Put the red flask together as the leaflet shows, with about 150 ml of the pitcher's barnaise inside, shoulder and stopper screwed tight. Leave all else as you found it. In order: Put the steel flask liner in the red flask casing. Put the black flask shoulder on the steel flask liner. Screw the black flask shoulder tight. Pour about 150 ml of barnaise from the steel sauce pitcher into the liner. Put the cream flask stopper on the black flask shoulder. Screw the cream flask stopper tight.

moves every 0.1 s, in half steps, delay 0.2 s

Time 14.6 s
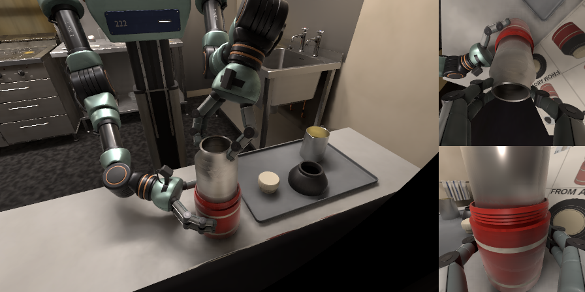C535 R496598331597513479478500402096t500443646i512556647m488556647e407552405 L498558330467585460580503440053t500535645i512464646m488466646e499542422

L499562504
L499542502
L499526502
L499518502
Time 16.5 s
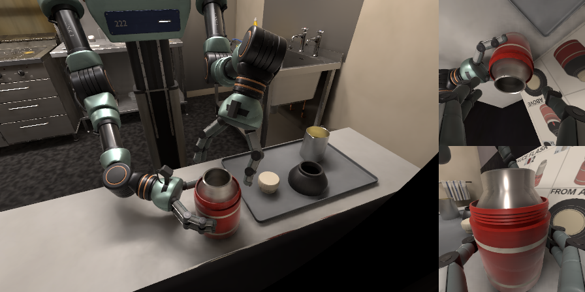C535 R496598331597513479478500402096t500443646i512556647m488556647e407552405 L501571333468587461582504442102t500560646i512440647m488441647e499548428

L594532541526472492500
L596530534526470492500
L601528531524470491500
L600526535522472490500
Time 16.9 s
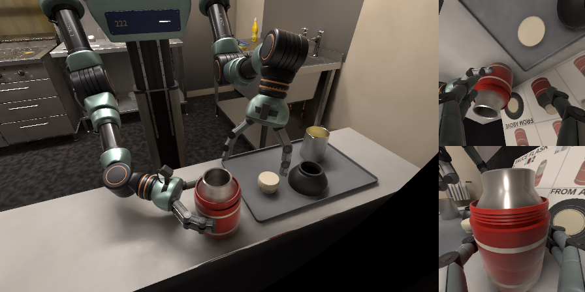C535 R496598331597513479478500402096t500443646i512556647m488556647e407552405 L522577344481594473592508461117t500567645i512433646m488434647e508549431

L599526537522472490500
L598528541522472490500
L593530543520472490500
L586534545518474489500
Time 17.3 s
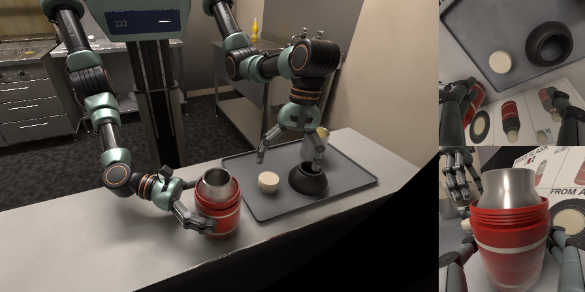C535 R496598331597513479478500402096t500443646i512556647m488556647e407552405 L543584351491599486598506483117t500568645i512433646m488434647e519545432

L568534541516478490500
L546528532511484493500
L523518520508490496500
L508506509
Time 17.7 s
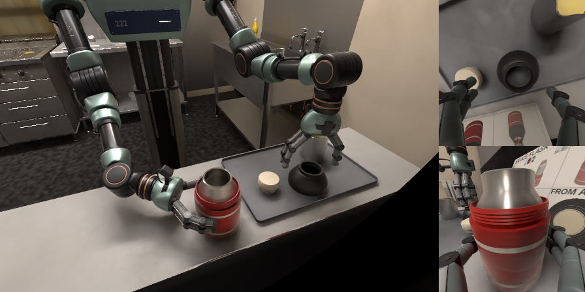C535 R496598331597513479478500402096t500443646i512556647m488556647e407552405 L560591360499600498600501500117t500568645i512433646m488434647e526542433

hold
hold
hold
hold
hold
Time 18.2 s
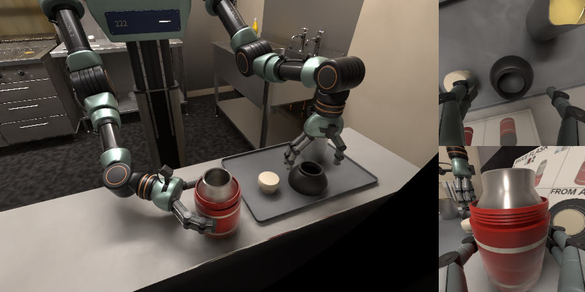C535 R496598331597513479478500402096t500443646i512556647m488556647e407552405 L562593361500600500600500503117t500568645i512433646m488434647e528541433

L496498501
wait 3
L499516504
L497536503498500499500
L497554503
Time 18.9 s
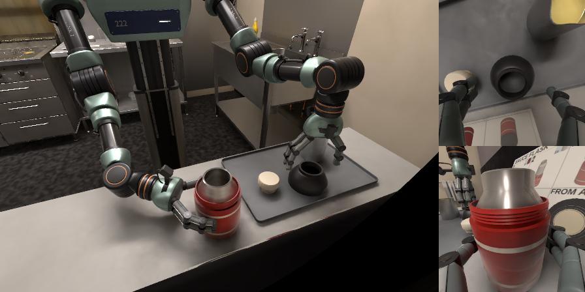C535 R496598331597513479478500402096t500443646i512556647m488556647e407552405 L562593361500600500600500503117t500568645i512433646m488434647e527542433

L497556501
L497548501
L497532501
L497514501
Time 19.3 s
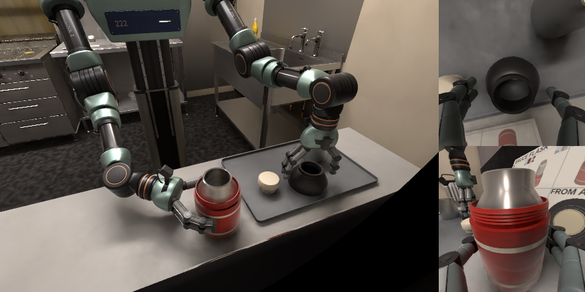C535 R496598331597513479478500402096t500443646i512556647m488556647e407552405 L562603361500600500600500503117t500568645i512433646m488434647e526543433

L497504501
hold
L499498502
hold
